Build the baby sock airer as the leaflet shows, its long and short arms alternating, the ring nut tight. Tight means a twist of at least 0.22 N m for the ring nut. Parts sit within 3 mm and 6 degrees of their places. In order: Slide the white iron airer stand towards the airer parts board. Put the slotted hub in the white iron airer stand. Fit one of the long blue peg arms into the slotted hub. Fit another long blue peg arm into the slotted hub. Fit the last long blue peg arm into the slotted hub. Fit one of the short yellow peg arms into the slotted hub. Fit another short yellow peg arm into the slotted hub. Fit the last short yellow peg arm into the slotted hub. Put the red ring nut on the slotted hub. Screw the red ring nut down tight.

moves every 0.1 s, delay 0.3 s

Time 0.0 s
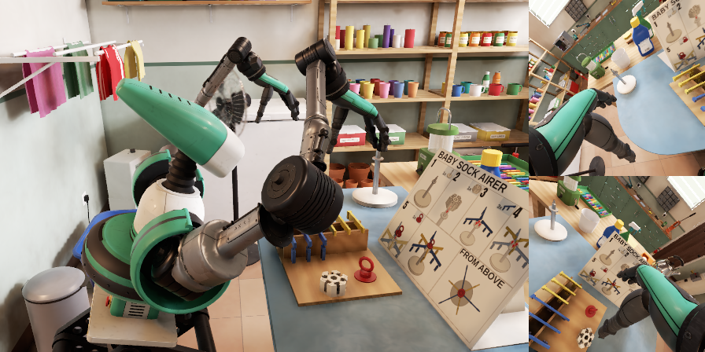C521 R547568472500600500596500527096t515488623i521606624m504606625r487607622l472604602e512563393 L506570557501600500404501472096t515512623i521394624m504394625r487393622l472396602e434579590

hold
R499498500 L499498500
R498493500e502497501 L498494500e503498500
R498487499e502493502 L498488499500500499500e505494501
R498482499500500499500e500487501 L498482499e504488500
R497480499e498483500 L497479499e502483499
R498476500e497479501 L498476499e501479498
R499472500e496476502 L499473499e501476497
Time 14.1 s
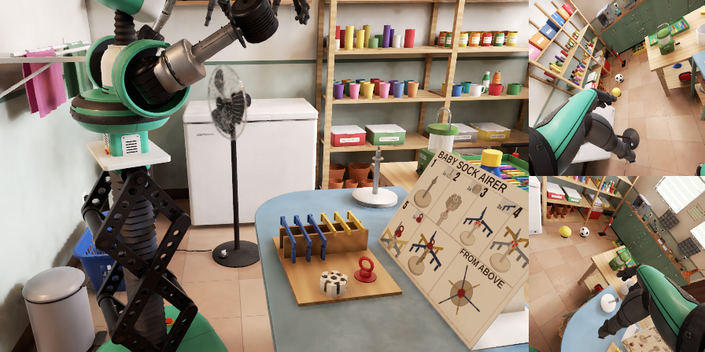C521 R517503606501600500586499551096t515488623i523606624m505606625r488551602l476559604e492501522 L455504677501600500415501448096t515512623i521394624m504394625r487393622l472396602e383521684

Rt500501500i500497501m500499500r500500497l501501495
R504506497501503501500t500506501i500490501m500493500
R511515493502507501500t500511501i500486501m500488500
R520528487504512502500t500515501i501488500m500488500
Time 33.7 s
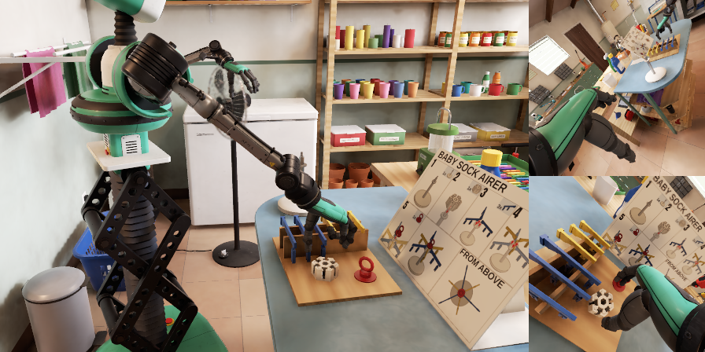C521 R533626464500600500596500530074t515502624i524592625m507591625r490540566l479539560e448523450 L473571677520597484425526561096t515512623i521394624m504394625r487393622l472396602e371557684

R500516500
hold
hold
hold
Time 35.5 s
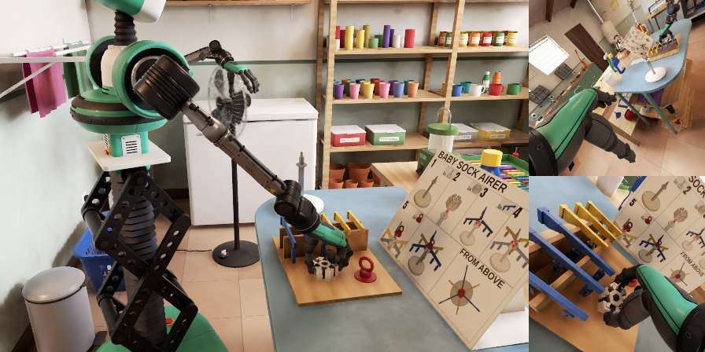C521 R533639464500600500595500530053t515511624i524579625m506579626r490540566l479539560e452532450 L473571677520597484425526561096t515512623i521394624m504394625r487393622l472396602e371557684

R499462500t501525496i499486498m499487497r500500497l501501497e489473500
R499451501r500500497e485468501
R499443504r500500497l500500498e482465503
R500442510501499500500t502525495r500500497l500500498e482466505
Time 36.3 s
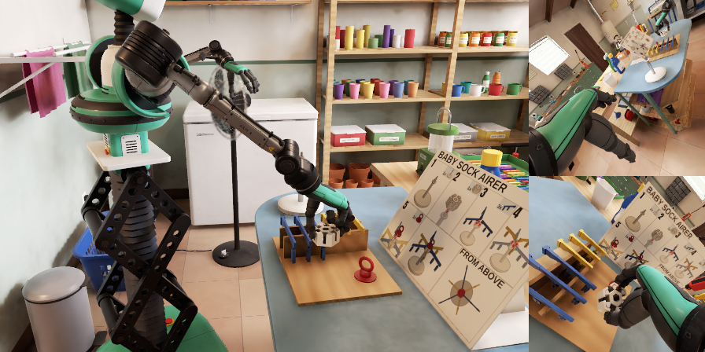C521 R533614466500600500595500530050t515513625i523578626m506578625r490540560l479540554e444515451 L473571676520597484425526561096t515512623i521394624m504394625r487393622l472396602e371556684

R496469563501496500500r499501499l500501499e514457534
R496470563501497500500e514459539
R496470562501497500500
R496472563501496500500r500502499e507470538
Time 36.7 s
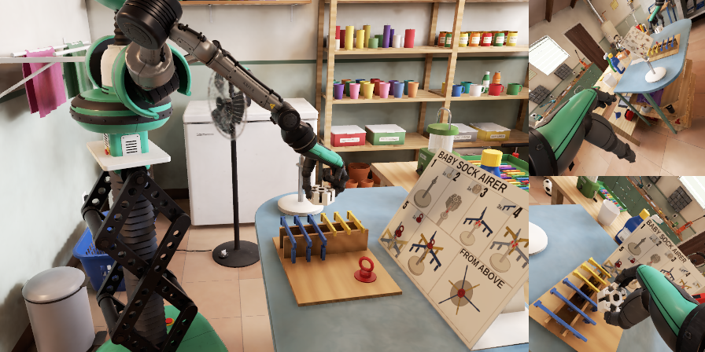C521 R532597486500600499594500534050t515513625i523578626m506578625r490541557l479541552e446498460 L473571676520597484425526561096t515512623i521394624m504394625r487393622l472396602e371556684

R496475563501496500500e506478533
R496480562500496500500e508488522
R496487560500497500500e513496514
R497493559501497500500e519504508
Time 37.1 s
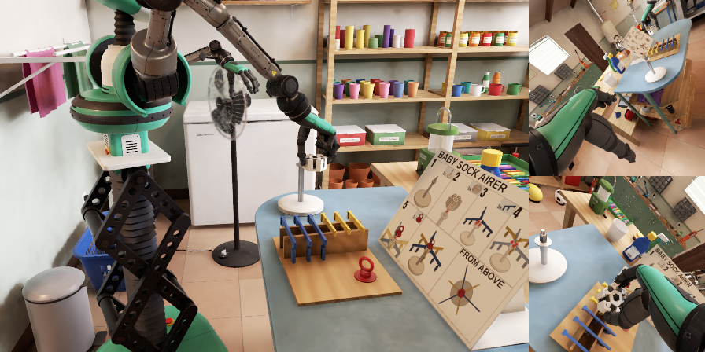C521 R530586511500600500592500539050t515513624i523578626m506578625r490542556l478542551e451481477 L473571677520597484425525561096t515512623i521394624m504394625r487393622l472396602e371556684

R496499558502497500500e526513501
R496502557501497500500e533523494
R497502554501497500500e537529493
R498501549501497500500e536530497
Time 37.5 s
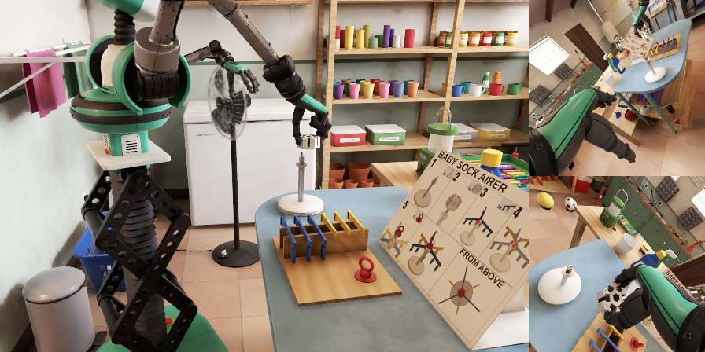C521 R528580537499600499590501544050t515513624i523578626m506578625r490543556l478542551e456478485 L473571677520597484425526561096t515512623i521394624m504394625r487393622l472396602e370556684

R498500538e528524500
R498500525501498499500e519517501
R498500512e510509500
R499499504e504504499
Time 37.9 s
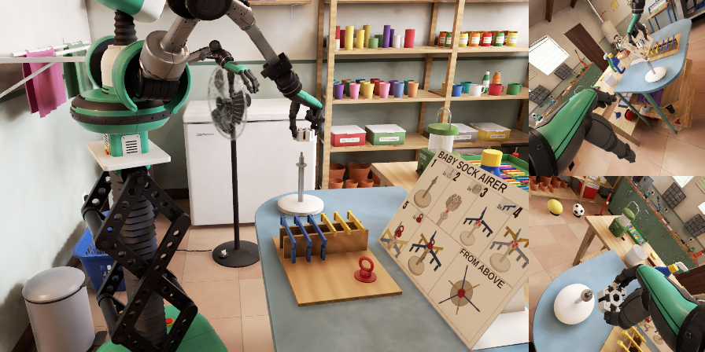C521 R527581559499600499588501548050t515513624i523578626m506578625r490543556l478542551e470488484 L473571677520597484425526561096t515512623i521394624m504394625r487393622l472396602e371557684

hold
hold
hold
hold
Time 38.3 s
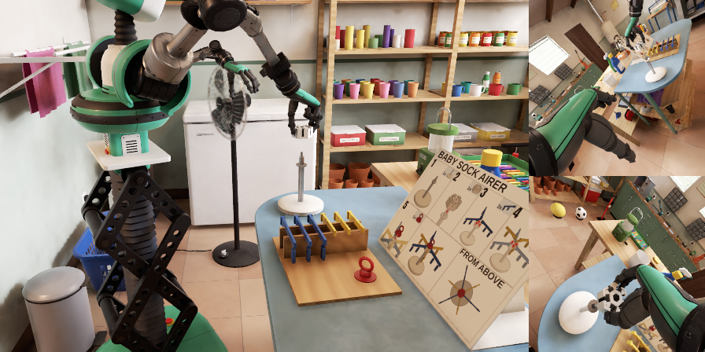C521 R527581566500600500587500549050t515513624i523578626m506578625r490543556l478542551e475493484 L473571677520597484425526561096t515512623i521394624m504394625r487393622l472396602e370556684

R500509500
R500518499501500501500
R500525499502500501500
R501525499
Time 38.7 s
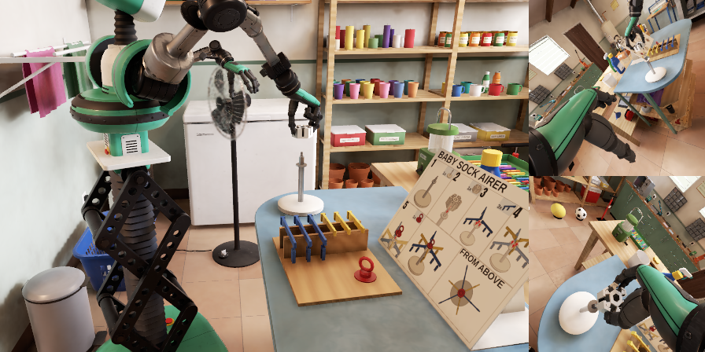C521 R527581566500600500587500549050t515513624i523578626m506578625r490543556l478542551e475493484 L473571677520597484425526561096t515512623i521394624m504394625r487393622l472396602e370556684

R500523499
R500518500
R500513500
R500511500
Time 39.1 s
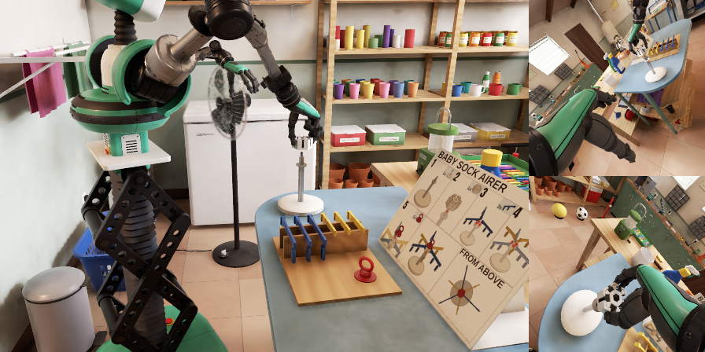C521 R527591566499600502587500549050t515513624i523578626m506578625r490543556l478542551e479497485 L473571677520597484425526561096t515512623i521394624m504394625r487393622l472396602e370556684

R500510500
R500509500
R500510500
R500513499
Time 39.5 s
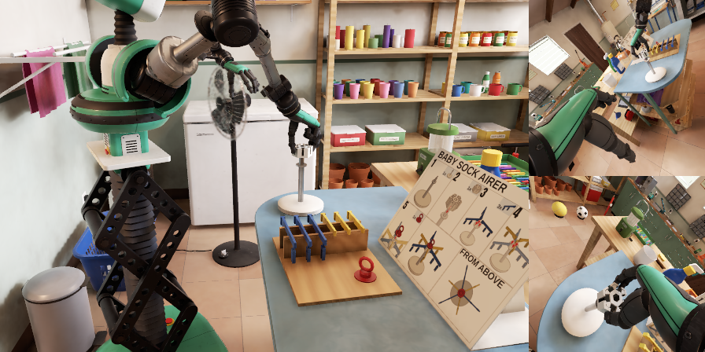C521 R527597566499600502587500549050t515513624i523578626m506578625r490543556l478542551e482501485 L473571677520597484425526561096t515512623i521394624m504394625r487393622l472396602e370556684

R500515499
R500513499
hold
R500502500
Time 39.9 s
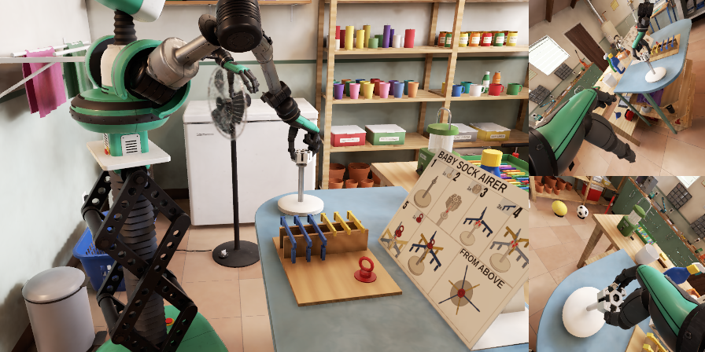C521 R527601566499600502587500549050t515513624i523577626m506578625r490543556l478542551e485504486 L473571677520597484425526561096t515512623i521394624m504394625r487393622l472396602e370556684

hold
hold
Rt501519498i499491499m500492498
R500499499t500506500i500497500m500497500
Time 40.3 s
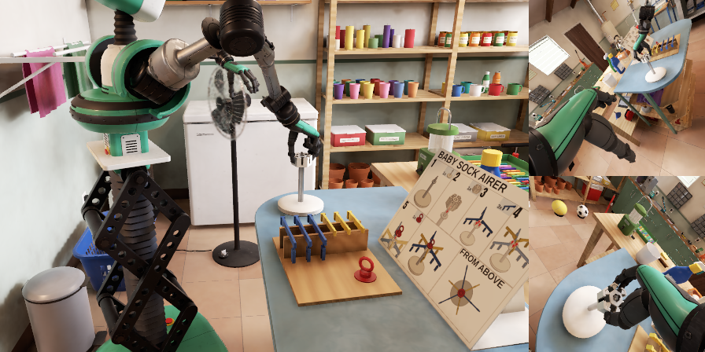C521 R527604566499600502587500549050t515513624i523577626m506577625r490543556l478542551e486506486 L473571677520597484425526561096t515512623i521394624m504394625r487393622l472396602e370556684

Rt500499500i500501500m500501500
Rt500499500i500501500m500501500
R500500500t500499500i500502500m500502500
Rt500498500i500502500m500502500
Rt500495500i500506500m500506500r500499501l500499501
Rt499490500i500511500m500511500r500500503l500499504
Rt499493500r500499505l500499503
